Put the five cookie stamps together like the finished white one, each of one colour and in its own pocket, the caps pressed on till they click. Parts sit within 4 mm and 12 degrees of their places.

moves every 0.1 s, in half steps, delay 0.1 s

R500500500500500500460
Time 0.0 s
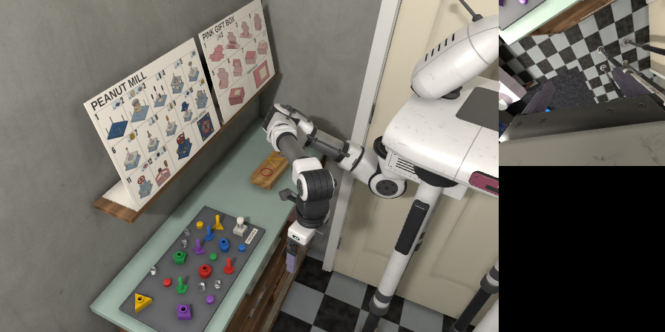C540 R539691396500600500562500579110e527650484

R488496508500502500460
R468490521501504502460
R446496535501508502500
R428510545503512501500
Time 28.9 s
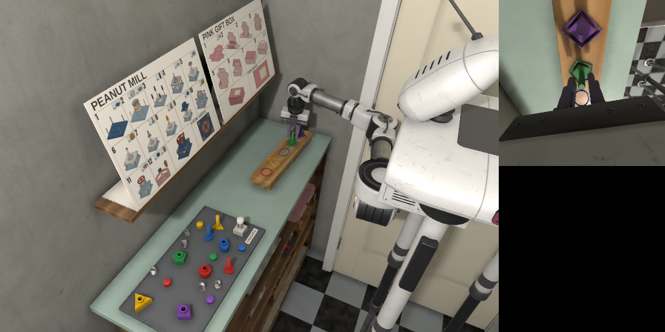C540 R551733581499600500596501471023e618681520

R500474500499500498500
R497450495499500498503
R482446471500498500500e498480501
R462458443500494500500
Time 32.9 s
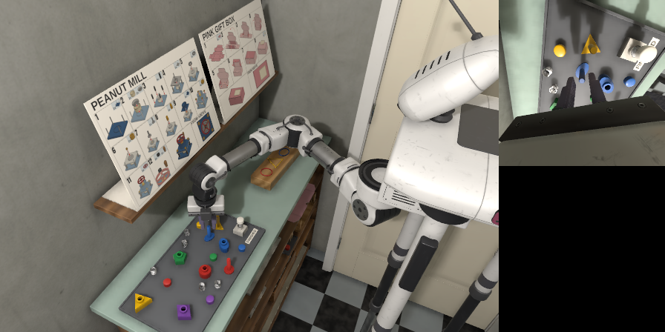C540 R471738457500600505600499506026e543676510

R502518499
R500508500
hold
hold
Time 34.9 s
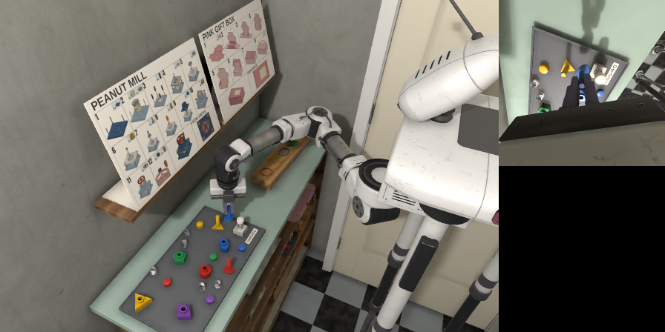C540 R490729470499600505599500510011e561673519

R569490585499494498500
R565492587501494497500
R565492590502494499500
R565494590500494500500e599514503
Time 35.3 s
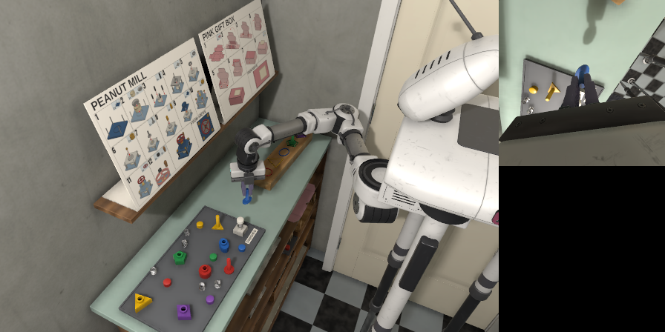C540 R505726489499600505599500515011e584673524

R563494591500494500500
R561496592502494499500
R559496593502494499500
R558498594500494500500
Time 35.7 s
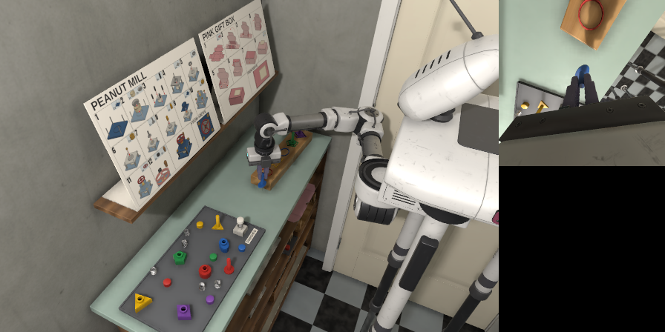C540 R518725509499600505598500520011e605675523

R558500594500494500500
R556500595502494499500
R552500597502494499500
R551502598499494498500
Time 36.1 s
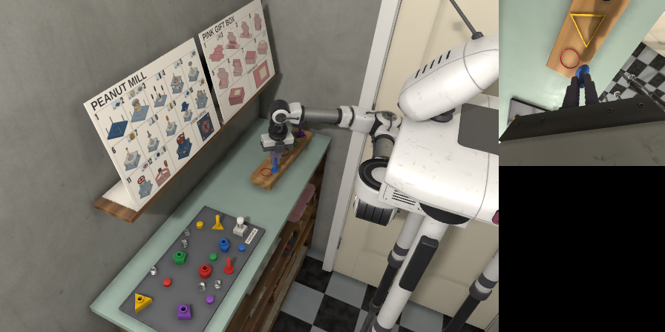C540 R530725529498600505597500524011e620677520

R549504599500494500500e525512491
R544506599502494499500e515514494
R534508597502496499500e500506500
R524510590500496500500e493506504
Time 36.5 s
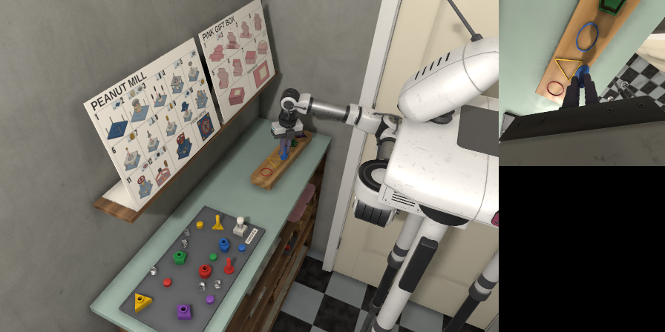C540 R540726551499600504596500529011e625679518

R506514570501496502500
R492518548503496501500
R490514524
R495504507
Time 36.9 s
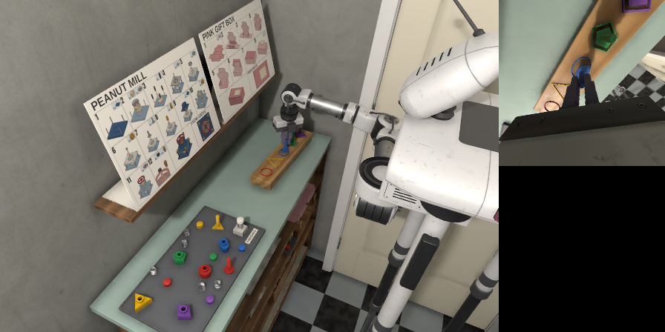C540 R541729564498600504595500531011e622681519

hold
hold
hold
hold
R500504500
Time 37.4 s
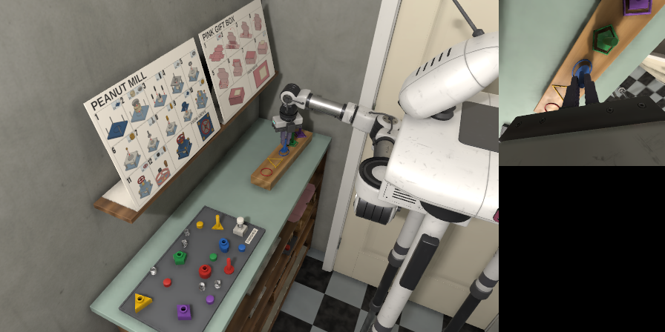C540 R541729565498600505595500531011e622681519

R498510501499502498500
R498512501
R498512501
R500510500
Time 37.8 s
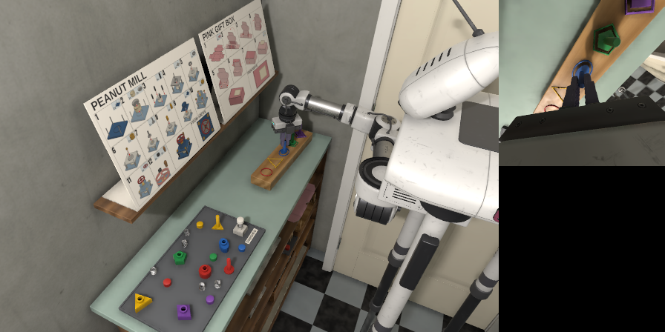C540 R541731565499600504595500531011e621681520

R500506500
hold
hold
R502502499498500501512
hold
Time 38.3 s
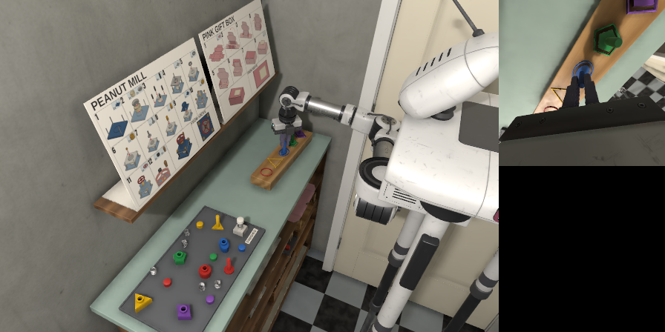C540 R541732565499600505595500530011e621682520

R501500502500500500500
hold
hold
hold
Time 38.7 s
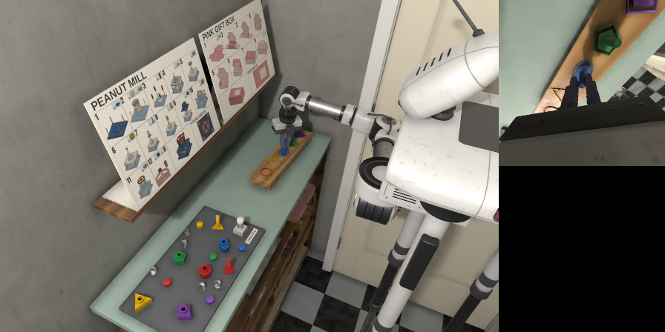C540 R541732565498600504595500530022e621682520

R499496498
R499474498
R495450496502500499503
R479446470
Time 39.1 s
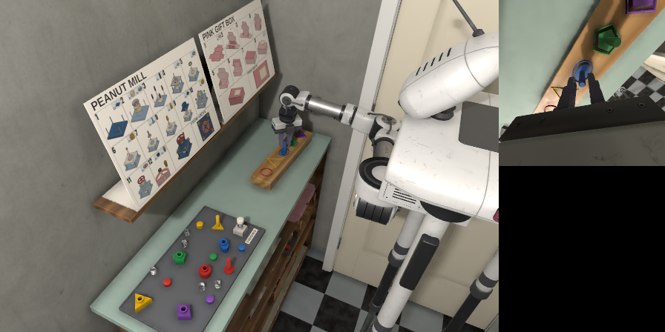C540 R541730565499600504595500531023e621681520

R461456441
R449474423
R443486415
R441494412
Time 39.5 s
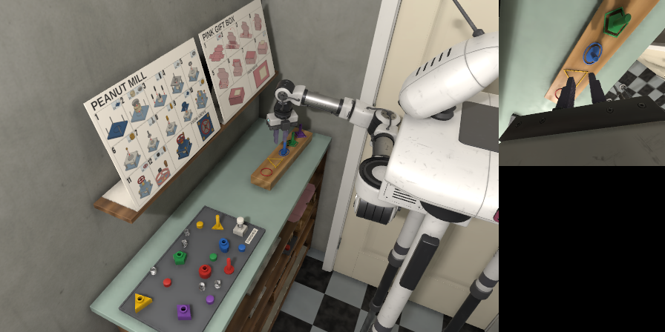C540 R534721554499600505595499530026e618676520

R441498412
R441500412
R442502411
R442504411
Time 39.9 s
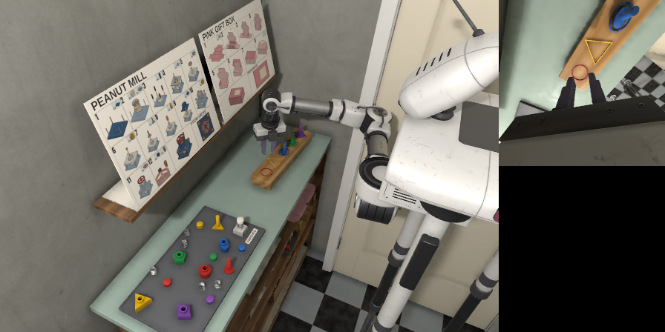C540 R521720535499600505595499530026e610674522

R442506413e446506509
R442508413
R441510412
R441510412
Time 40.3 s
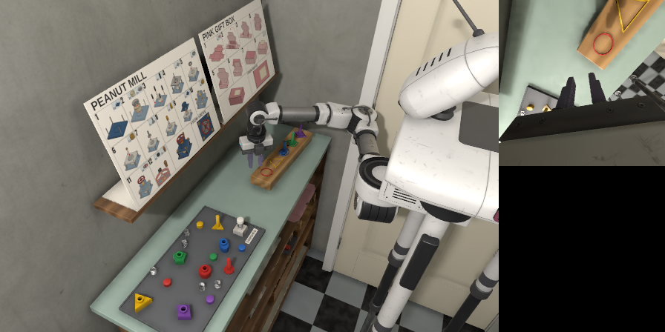C540 R508721516499600505595499530026e598674524

R442510411499498503500
R443512412
R442514413
R442516413
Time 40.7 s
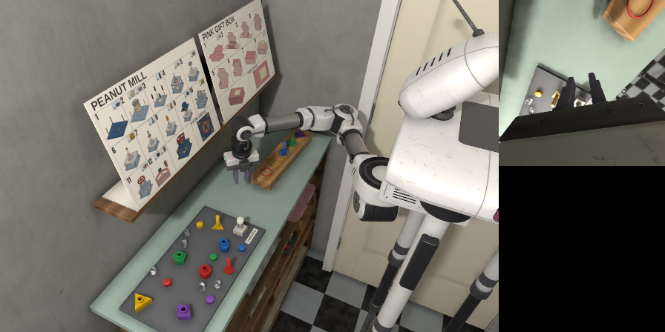C540 R496724496498600505595500531026e582674524

R443518412
R447520419
R452522428
R462520443
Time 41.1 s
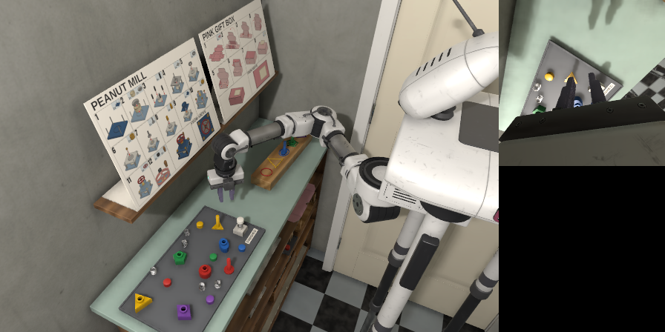C540 R484728478499600505595500531026e563674520

R474516460
R486510478
hold
R500500500
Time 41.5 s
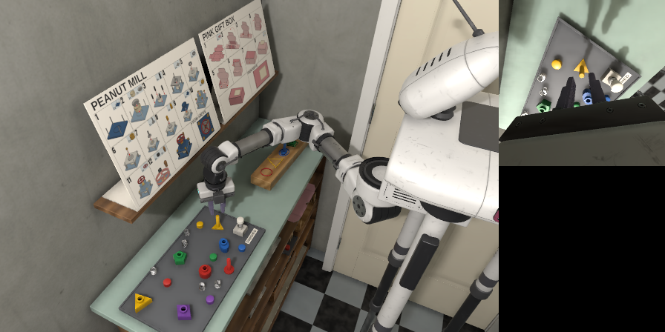C540 R478731469499600505595500531026e554675516

hold
R500502500
R501516502
R501532502
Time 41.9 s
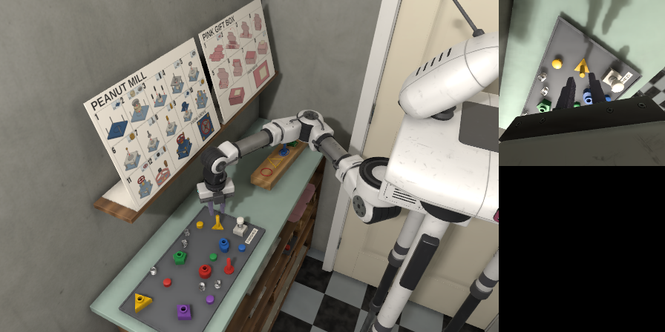C540 R478731468498600504595500531026e554675516

R501540502
R503540501
R502530499e500520500
R500518500e500514500
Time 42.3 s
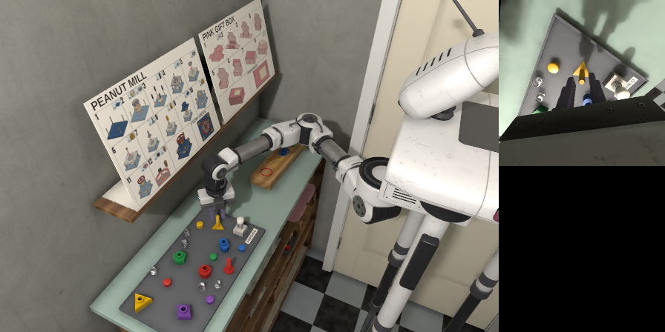C540 R478739469498600504595500531026e554679516

Re500506500
hold
R500500500500500500474
R500502500
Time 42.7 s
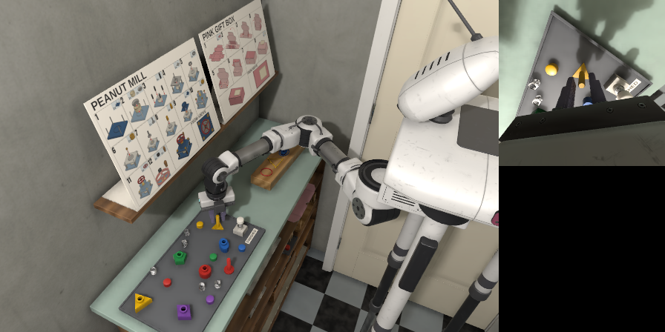C540 R478741469498600504595500531026e554681516

hold
hold
hold
hold
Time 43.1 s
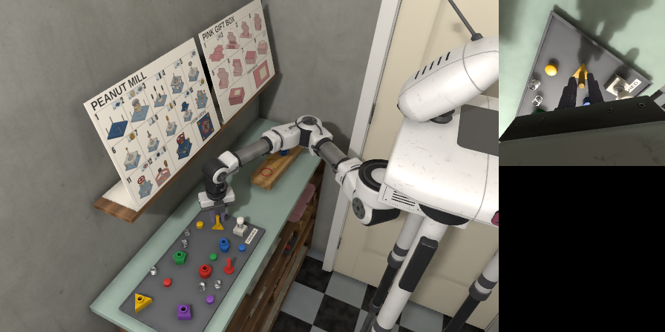C540 R478741469498600504595500531013e554681516

hold
hold
R501474502
R504448507500502500500
R524444535500514500500
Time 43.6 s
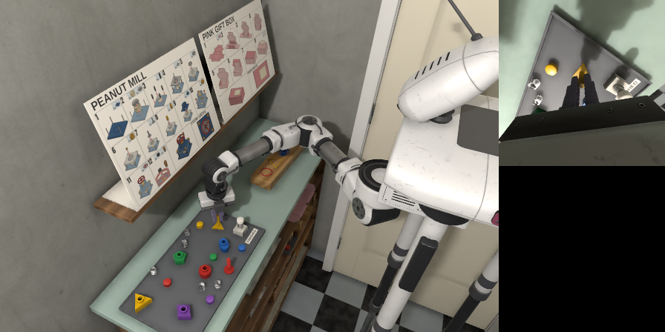C540 R478740469498600504595500531011e554680516

R544456565500526500500
R556466583500530500500
R559476588500532500500
R559482588500532500500e586500520
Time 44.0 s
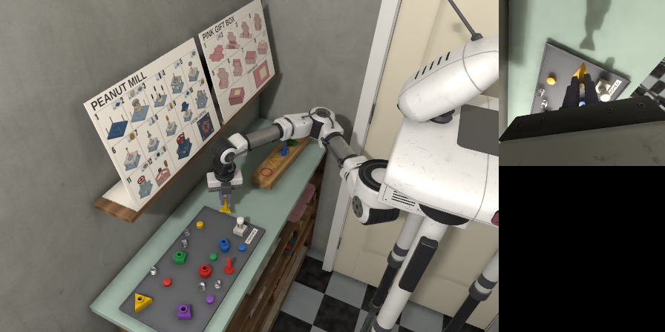C540 R486729481499600505599501516011e567674520

R560486590499532498500
R562490589499532498500
R562492589500532500500
R560494590502532499500
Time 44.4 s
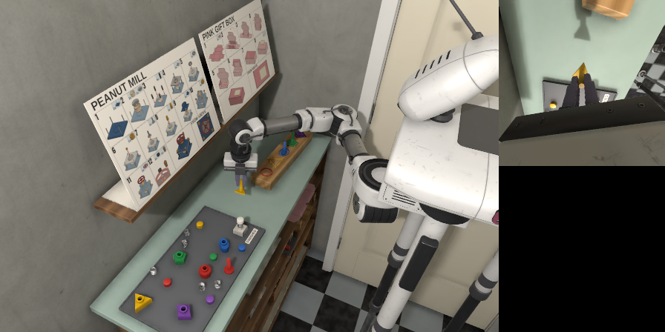C540 R499726500500600504600500492011e586674524

R560496590502532499500
R560498590500532500500
R562500589500530500500
R563502591500530500500
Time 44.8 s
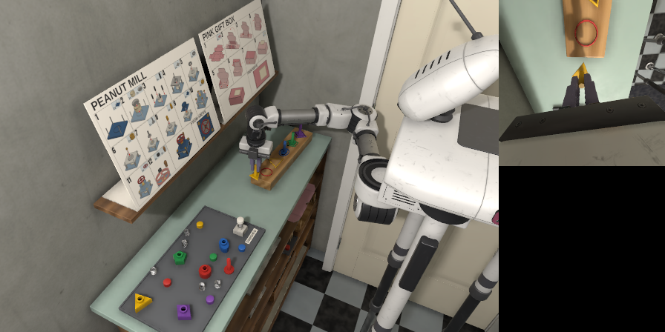C540 R512725520501600504595500468011e602674523

R560506590502532499500
R556510583502530499500
R552512574500526500500
R541516560500522500500
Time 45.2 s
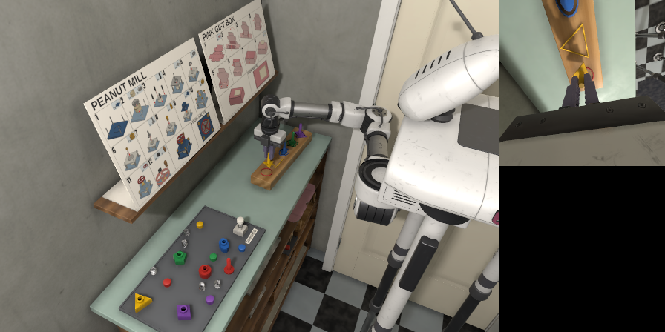C540 R525726539502600504585500447011e613674521

R528516544500516500500e512514498
R514510522502508499500e504512500
R504504507
R500500500
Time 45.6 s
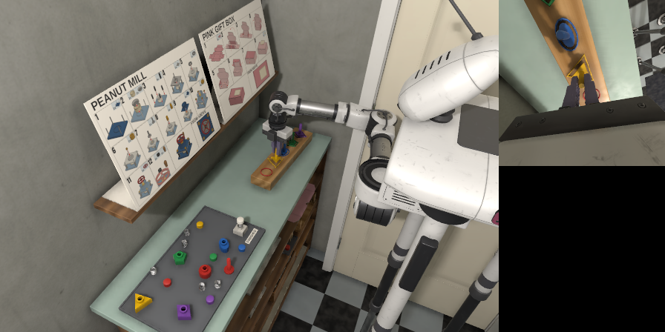C540 R532729549503600503578500437011e617677521

hold
hold
R499506498
R497510499
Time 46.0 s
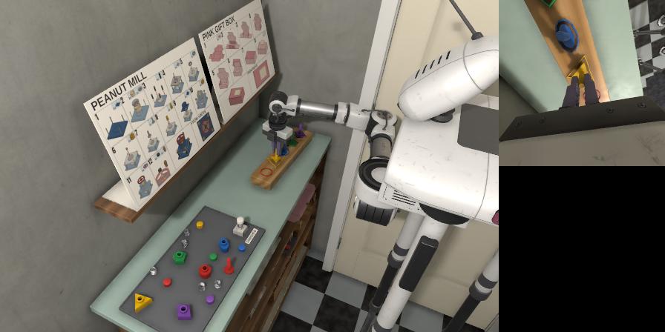C540 R532729549503600504578500437011e617677521

R497512499
R500512500
R500510500
R500506500
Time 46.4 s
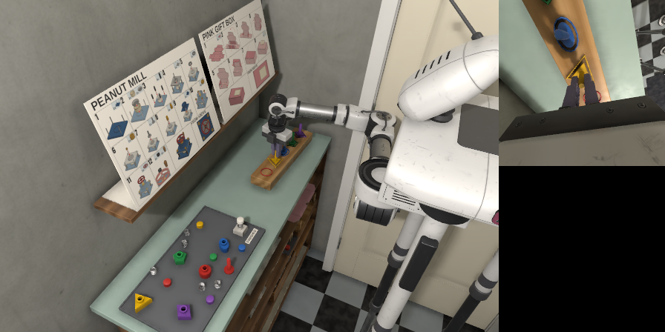C540 R531732548503600504578500437011e617678521

R500504500
hold
hold
R500502500500500500512
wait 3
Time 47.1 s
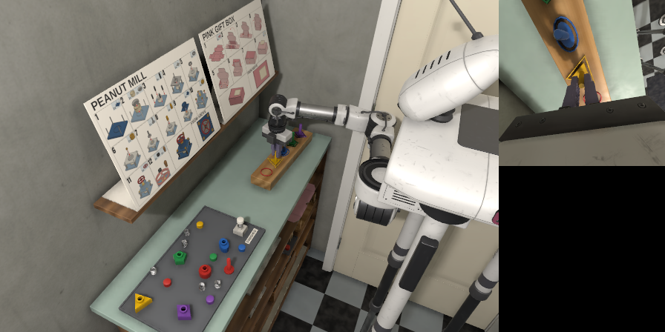C540 R531732548503600504578500437011e617678521

hold
hold
R500484500
R500458500
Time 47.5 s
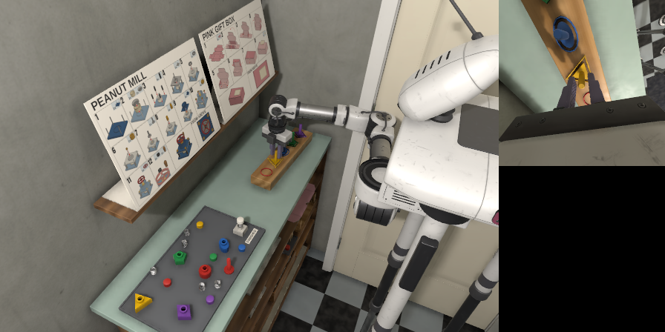C540 R531733548503600504578500437023e617678521

R492444481500498500503
R480450447500492500500
R471466418498488501500
R466480404498488501500
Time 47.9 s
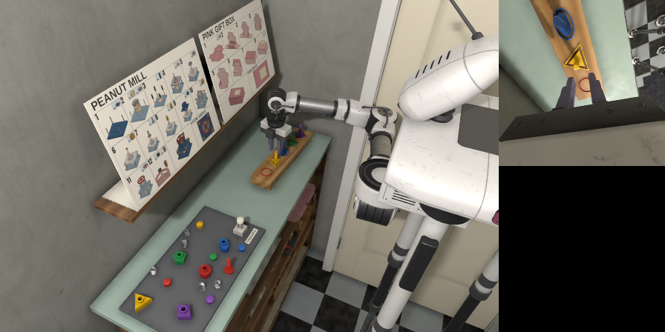C540 R529722541502600504580501440026e616673521

R465490398498488501500
R464496396498488501500
R464498396498488501500
R464500396498488501500
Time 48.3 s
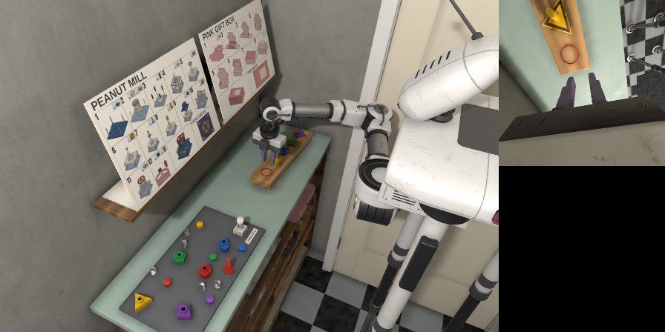C540 R521720519501600504585501448026e611671521

R464502396497488499500
R464504396497486499500
R464506396498486501500
R464506396498488501500
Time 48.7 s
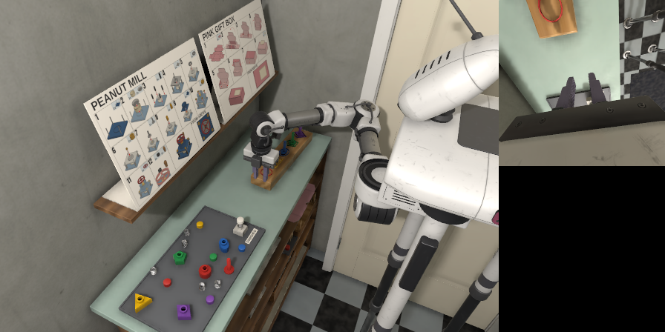C540 R514721496501600503590500457026e601669523

R464508396498488501500
R464510396498488501500
R465510398498488501500e411504491
R465510398498486501500
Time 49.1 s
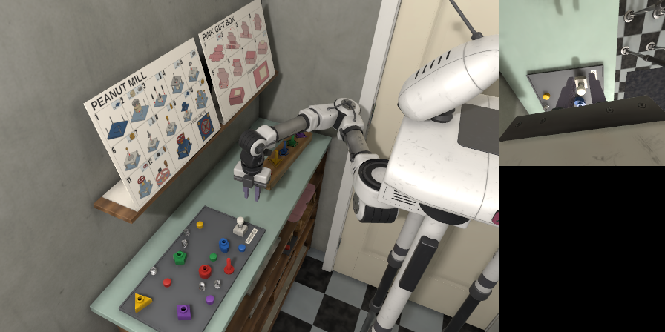C540 R506722474501600502594500465026e584668523

R464512399498486501500
R465514398497488499500
R465514398497488499500
R465516398498488501500
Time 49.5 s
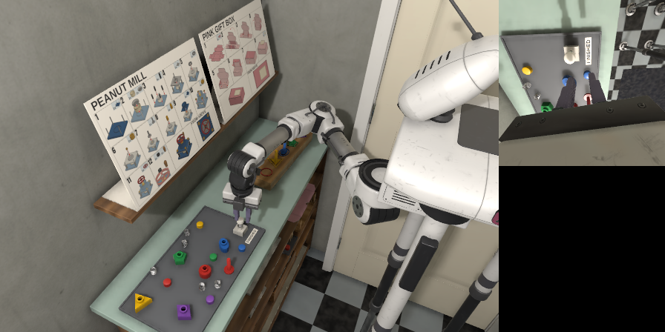C540 R499725452501600501597499474026e563668518

R465518401498488501500
R468518408498488501500
R474520423498490501500
R479518441498492501500
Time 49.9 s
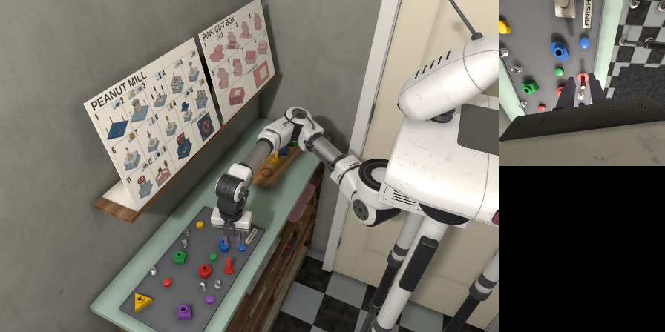C540 R492729431501600501599499483026e542668508

R487514464
R496506484
hold
hold
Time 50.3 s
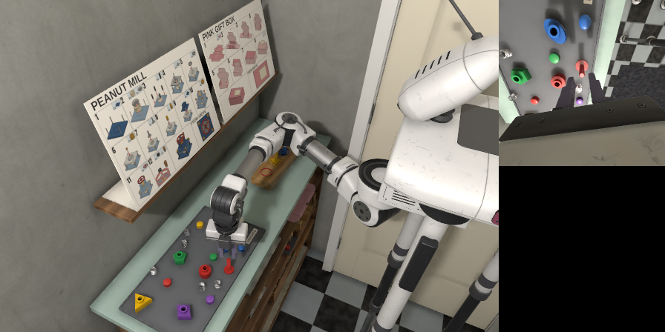C540 R490731425501600500599499485026e535669503

hold
R498516501
R500534500
R500542500
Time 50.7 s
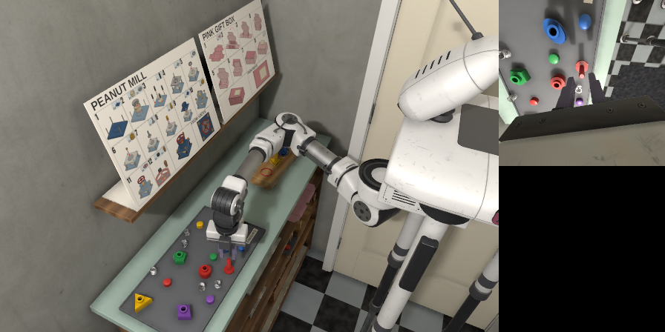C540 R490734425501600500599499485026e535670503

R500538500
R500528500
R500518500
hold
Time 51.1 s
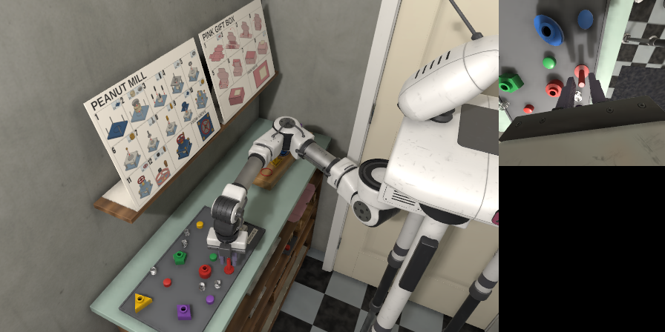C540 R490741425501600500599499485026e534674503

R500502500
R500500500498500501474
hold
hold
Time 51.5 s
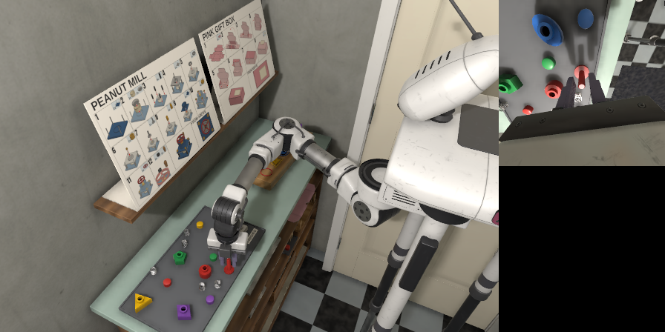C540 R490742425500600499599500485026e534675503

hold
hold
hold
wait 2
R500474500
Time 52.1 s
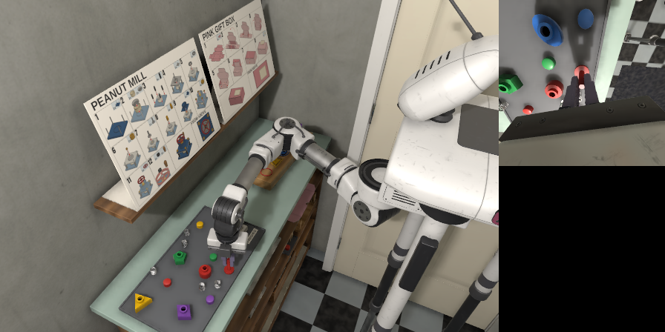C540 R490742425500600499599500485011e534675503

R503450505
R522448532
R542458561e570486549
R551468582e590494558
